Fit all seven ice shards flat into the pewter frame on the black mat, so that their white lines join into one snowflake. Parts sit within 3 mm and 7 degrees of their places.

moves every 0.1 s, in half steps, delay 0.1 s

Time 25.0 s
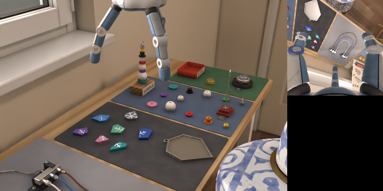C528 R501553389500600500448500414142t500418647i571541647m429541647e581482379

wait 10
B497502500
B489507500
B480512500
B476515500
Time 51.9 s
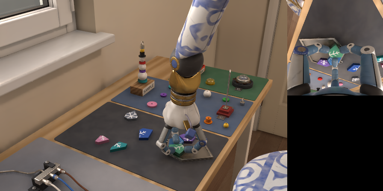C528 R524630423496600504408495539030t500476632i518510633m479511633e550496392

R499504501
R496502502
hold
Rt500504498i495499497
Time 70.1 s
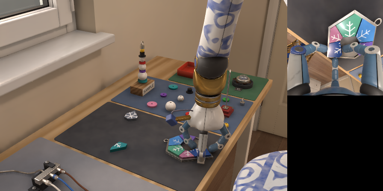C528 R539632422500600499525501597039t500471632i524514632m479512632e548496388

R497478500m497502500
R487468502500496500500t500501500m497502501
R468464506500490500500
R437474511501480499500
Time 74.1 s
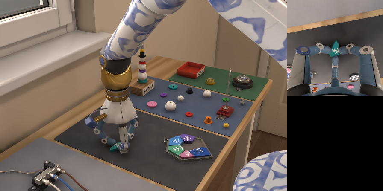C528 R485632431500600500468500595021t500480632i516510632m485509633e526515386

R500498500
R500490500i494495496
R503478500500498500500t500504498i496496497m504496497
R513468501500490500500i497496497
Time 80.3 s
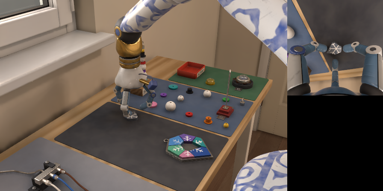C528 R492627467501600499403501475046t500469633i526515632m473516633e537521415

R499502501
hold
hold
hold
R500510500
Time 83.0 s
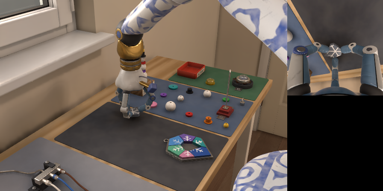C528 R493627466500600500402500482033t500474632i521512632m479512632e537521415

R578482425500574500500
R584492417500582500500
R586496416499586499500
R586498416499586499500
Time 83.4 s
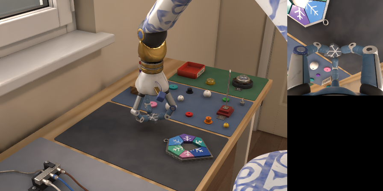C528 R509624450499600501406499535033t500474632i521512632m479512632e542506403

R586504416499584499500
R583512419499582499500
R568516432499568499500
R544516456499544499500
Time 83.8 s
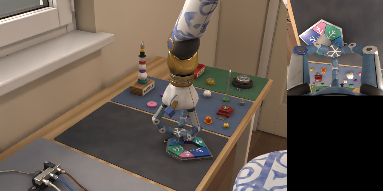C528 R527625433499600501443499582033t500474632i521512632m479512632e548497392

R523514477499522499500
hold
hold
R500500500499500499500
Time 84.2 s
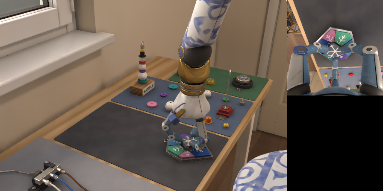C528 R531627428500600501455499590033t500474632i521512632m479512632e550495390

Rm506496497
hold
hold
R500506503499498499500e492506501
R500510503e489510506
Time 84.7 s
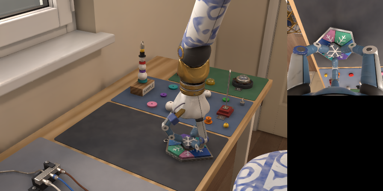C528 R531627428500600500456500590033t500474632i521512632m479512632e549496390

R500510503497498500500e491508508
R501510501e493506507
R500510500e495506506
R499510499e498504506
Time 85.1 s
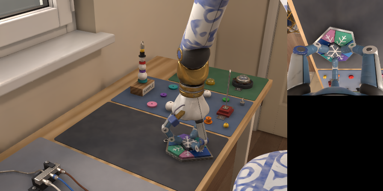C528 R531630429501600498454502589033t500474632i521512632m479512632e547497391

R500506500
hold
R500502500
hold
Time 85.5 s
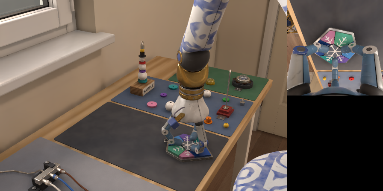C528 R531631429501600499454502589033t500474633i521512632m479512632e547498392

hold
Rt500502499i497498499m503498499
Rt500500501i499500500m501500500
Rt500499500i501501500m499500500
Rt500498500i502501500m498501500
Rt500497500i503502500m497502500
Rt500496500i504502500m496502500
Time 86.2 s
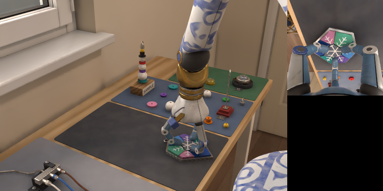C528 R531631429501600498454502589034t500474632i521512632m479512632e547498392

Rt500494500i505503500m495503500
Ri505503501m495503501
Rt500496500
Rm497502501
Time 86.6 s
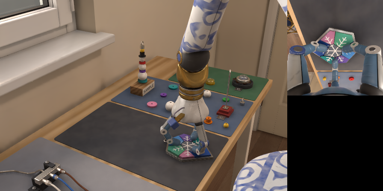C528 R531631429501600498454502589044t500468632i525514631m475514631e547498392

R500496500t500500501
R500488500t500502500
R500472500t500502500i500500501m499500501
R500452500503500500500t500502500m501500500
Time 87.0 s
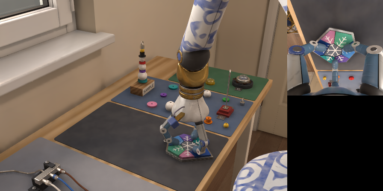C528 R531630429500600498454502589048t500467633i528516632m472516632e547498391

R500436500
R501424499i499500500
R501428501500500500500
R501442501
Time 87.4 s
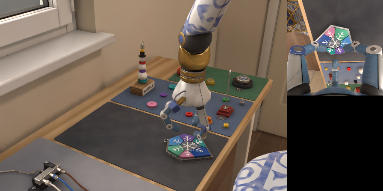C528 R531617429500600500454500589046t500469633i527515633m473516632e555491384

R499464501
R497484500
R500494500
hold
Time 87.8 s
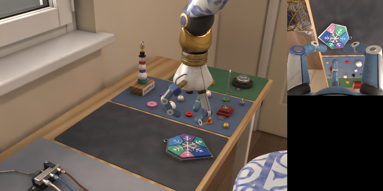C528 R531609429500600500454500589046t500469633i527516633m473516632e561488381

hold
hold
hold
hold
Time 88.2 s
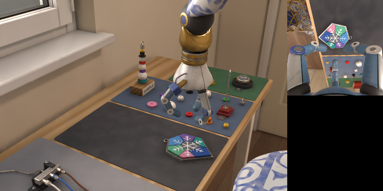C528 R531609429500600500454500589046t500469633i527516633m473516632e561488381

hold
hold
hold
hold
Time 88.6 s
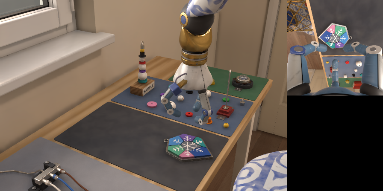C528 R531609429500600500454500589046t500469633i527516633m473516632e561488381

done
